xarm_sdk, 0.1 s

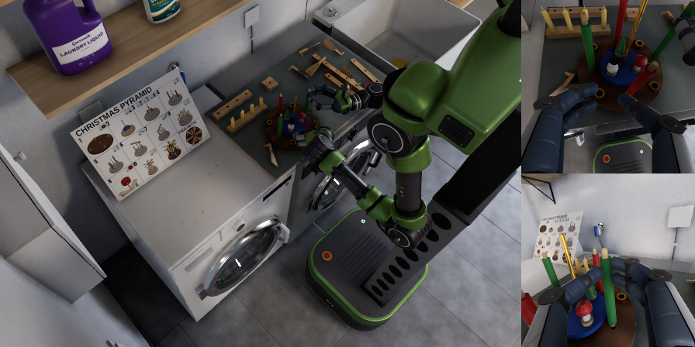R 509 -6 1002, 87 49 0, 49 -87 0, 8, tips 0 -15 144, 12 11 146, -12 11 146. L 415 128 974, 69 -15 -71, -21 -98 0, 26, tips 0 22 145, 12 -21 147, -12 -21 146. Base. Camera -123 863 2198, 37 -36 -86, -68 -73 1
right.set_servo_cartesian([509.0, -6.1, 1001.5, -111.8, -89.7, -38.6])
right.set_gripper_position(54)
right.move_thumb(0.0, -14.5, 144.4)
right.move_index(11.5, 10.5, 146.3)
right.move_middle(-11.5, 10.5, 146.1)
left.set_servo_cartesian([415.3, 128.5, 974.4, -179.9, -45.0, -12.5])
left.set_gripper_position(175)
left.move_thumb(0.0, 22.0, 145.1)
left.move_index(11.5, -21.0, 147.0)
left.move_middle(-11.5, -21.1, 146.5)
base.move(0.0, 0.0, 0.0)

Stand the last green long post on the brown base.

right.set_servo_cartesian([509.0, -6.8, 994.0, -111.7, -89.6, -38.7])
right.set_gripper_position(0)
right.move_thumb(0.0, -1.0, 139.1)
right.move_index(11.5, -2.9, 140.4)
right.move_middle(-11.5, -1.9, 141.0)
left.set_gripper_position(172)
left.move_index(11.5, -20.2, 147.0)
left.move_middle(-11.5, -20.4, 146.5)
